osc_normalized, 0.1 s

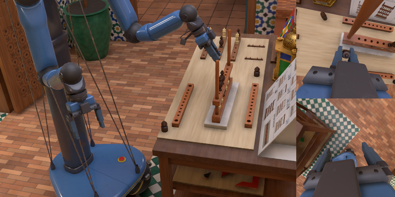R 416 -358 968, 27 -11 -96, -39 -92 0, 94. L 625 261 1019, 51 15 -85, 28 -96 0, 21. Base. Camera 1334 -1190 1890, -50 66 -55, 83 56 -8

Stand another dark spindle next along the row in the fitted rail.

[0.000, 0.000, 0.000, 0.000, 0.000, 0.000, -1.00, 0.030, -0.136, 0.023, 0.000, 0.000, 0.000, 1.00, 0.000, 0.000, 0.000]
